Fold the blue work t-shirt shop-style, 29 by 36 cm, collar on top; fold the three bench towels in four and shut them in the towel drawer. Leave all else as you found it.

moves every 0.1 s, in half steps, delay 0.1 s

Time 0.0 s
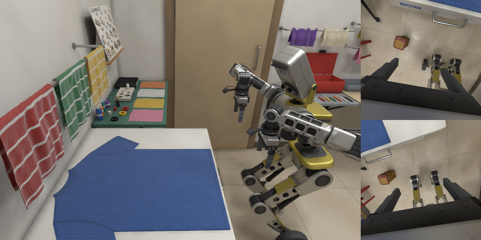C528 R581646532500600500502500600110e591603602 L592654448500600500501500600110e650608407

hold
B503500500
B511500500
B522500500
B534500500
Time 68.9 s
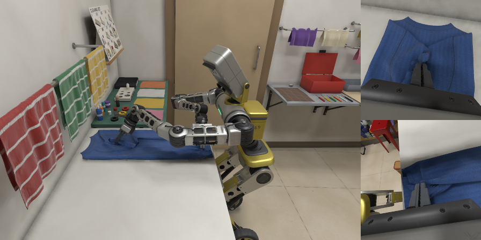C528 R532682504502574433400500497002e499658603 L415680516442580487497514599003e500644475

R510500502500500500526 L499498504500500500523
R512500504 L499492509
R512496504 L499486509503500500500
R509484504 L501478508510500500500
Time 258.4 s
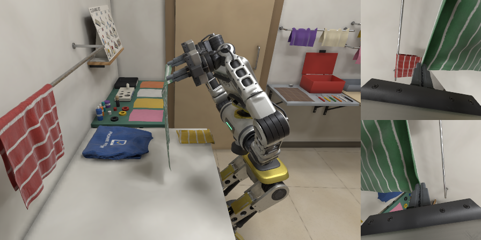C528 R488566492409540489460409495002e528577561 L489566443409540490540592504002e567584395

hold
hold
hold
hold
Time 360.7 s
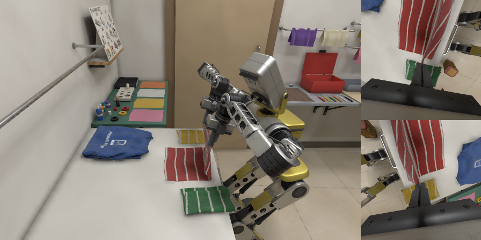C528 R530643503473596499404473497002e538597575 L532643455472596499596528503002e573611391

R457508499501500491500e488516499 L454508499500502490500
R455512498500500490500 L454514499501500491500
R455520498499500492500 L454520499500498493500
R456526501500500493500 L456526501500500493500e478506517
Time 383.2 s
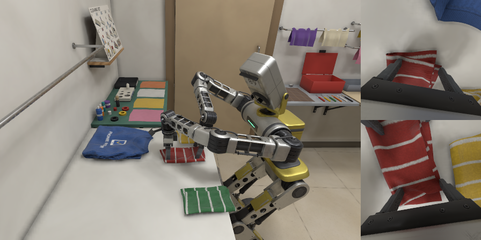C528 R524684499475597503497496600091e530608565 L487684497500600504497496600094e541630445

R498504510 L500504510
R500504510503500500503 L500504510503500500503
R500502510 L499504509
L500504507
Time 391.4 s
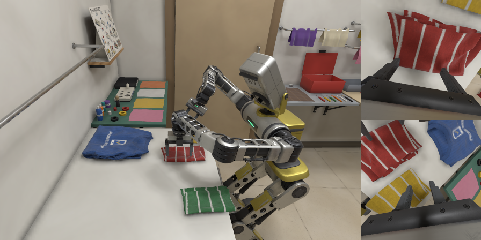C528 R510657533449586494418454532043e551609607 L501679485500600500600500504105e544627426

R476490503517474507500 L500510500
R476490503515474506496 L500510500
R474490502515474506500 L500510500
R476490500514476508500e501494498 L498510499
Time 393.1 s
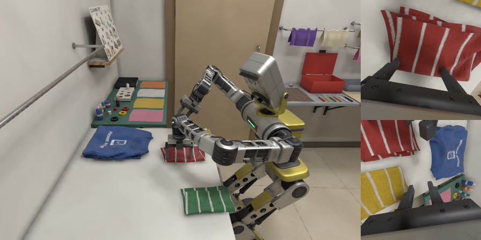C528 R501653533443582494418443490035e551608606 L501684485500600500600500504105e543629426

hold
L500502500
L500504500
L502504501
L507502500
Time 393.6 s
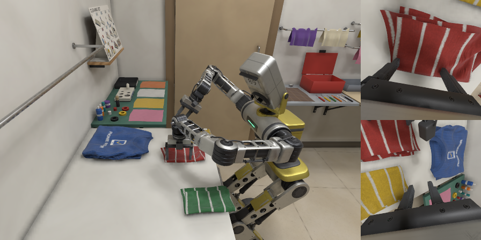C528 R501653533443582494418443490035e551608606 L501685485500600500600500504105e543630426

L513502499
L520504499
L526504501
L530504502
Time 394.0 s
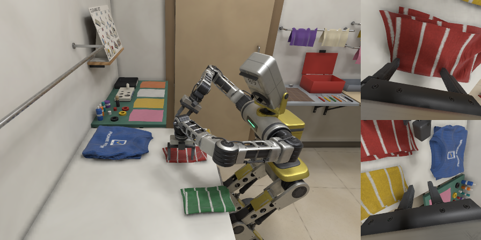C528 R501653533443582494418443490035e551608606 L505685485499600500600501504105e544630424

L532504500
L530504499
L529504501
L530506502
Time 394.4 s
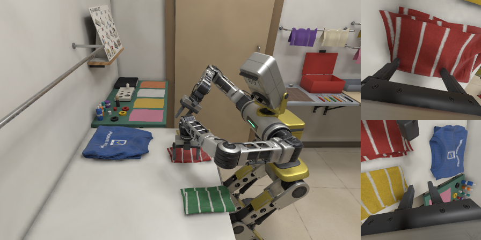C528 R501653533443582494418443490035e551608606 L511685485499600500600501504105e545630421

L532506500
L532506500
L530506499
L530506502
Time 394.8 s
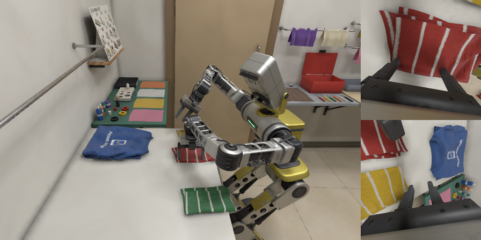C528 R501653533443582494418443490035e551608606 L517685485499600500600501504105e546629419

L530506502
L524506500
L517506500
L510506500
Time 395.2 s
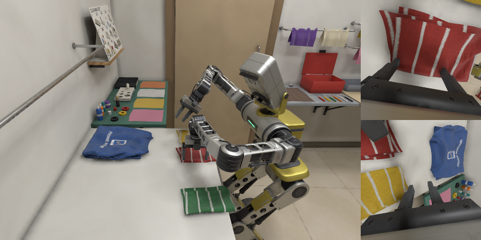C528 R501653533443582494418443490035e551608606 L522685485499600500600501504105e547629417

hold
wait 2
L503498500
L501488498500500500500
R500500497 L500474497499500502500
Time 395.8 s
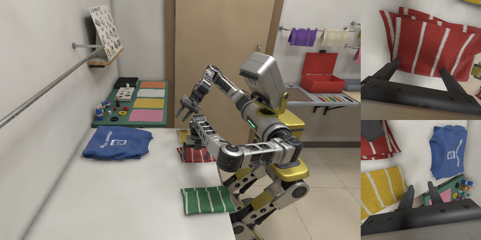C528 R501653533443582494418443490035e551608606 L523685485500600500600500504105e547629417

R499500494499498502500 L500464497498502503497
R499502492 L498462496499502504500
R497504490 L496462492500500507492
R495504479500502500500 L493462475500500510500
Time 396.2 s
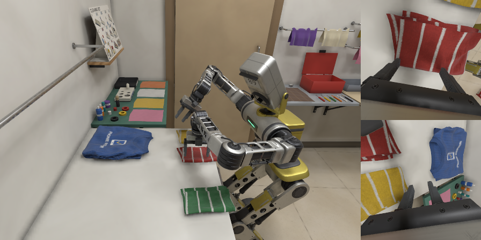C528 R501653532443582493419442490035e550608605 L523678485497600500600503503102e547626416

R496506468500504500500 L491462457500500514493
R497510456500504500500 L487462435500500514500
R496512451500504500500 L486460422500500514493e545482436
R494512442 L484464411500500514500
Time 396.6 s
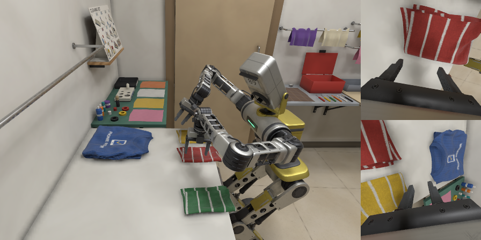C528 R500654526443582495419442492035e546606599 L521670476488599500599512503089e552622409

R494512439500502500500e470482438 L482470407498500516493
R495514441500504500500e473484437 L481476409498500516500
R496514443e475490441 L483480412498500516495
R495514445 L484486418498500516500
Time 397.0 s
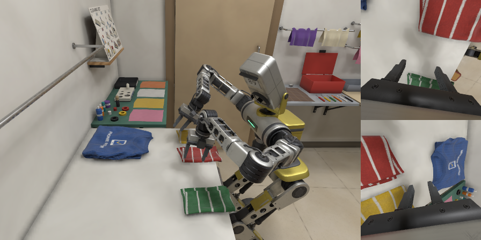C528 R498657513443582496418443494035e539603586 L517663456476597499597524503075e564621394

R495512448499502502500 L484488422500500514494
R497512449 L481490423500500514500
R497514449498502499500 L479492422498498516494
R497514449 L479494422498498516500
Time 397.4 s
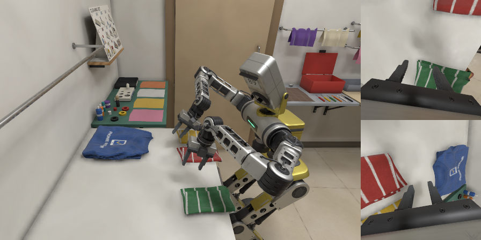C528 R497660501442582497419442495035e534602574 L514660439465594499594535502064e576625384

R497514449 L479494422498500516495
R495514448e493500444 L479494422500500514500
R495516448500502500500 L479494419500500514494
R496514446 L479494419498500516500
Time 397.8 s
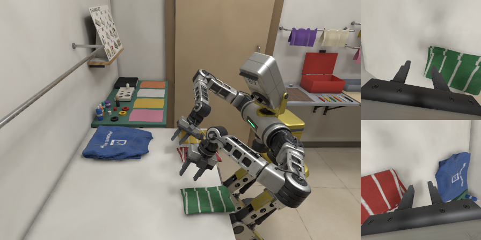C528 R497663490443582497418443496035e532603562 L509659422454589499589546503053e587629377

R497514449 L478496421498500516500e545510485
R497512459 L482500436499500512500
R499510470499502502500 L486500454500500510500
R499504484 L492500477
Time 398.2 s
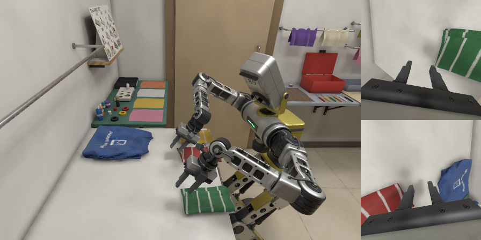C528 R496666479443582498418443497035e530605551 L505658405445584498584555502047e596631374

R499502494500500500500 L497498493499500502497
hold
hold
hold
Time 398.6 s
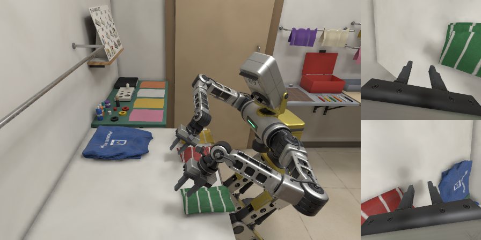C528 R496667477443582498418443498035e530606548 L504658402443582498582557502044e598632374

hold
B498500500
B490500500
R502498501 B479500500
B467500500
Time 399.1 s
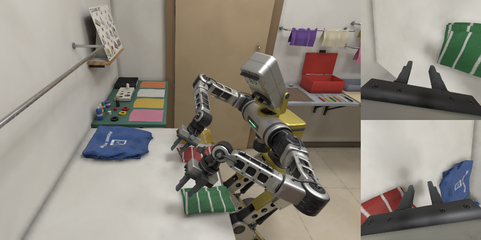C528 R500667478443582498418443498035e534606549 L508658403443582498582557502044e602632374

B457500500
B449500500
B442500500
B437500500
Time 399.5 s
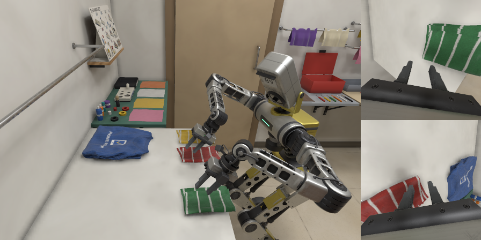C528 R518667481443582498418443498035e549606552 L525658406443582498582557502044e617632377

B435500500
B434500499
B435500499
B438500500
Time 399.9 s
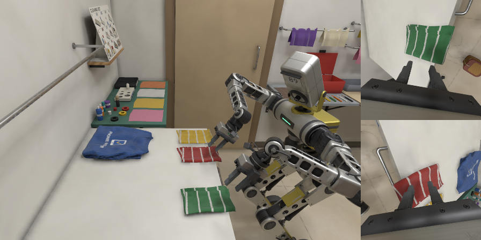C528 R546667486443582498418443498035e577606556 L554658411443582498582557502044e644632381

B444500500
B450500500
B458500500
B468500500
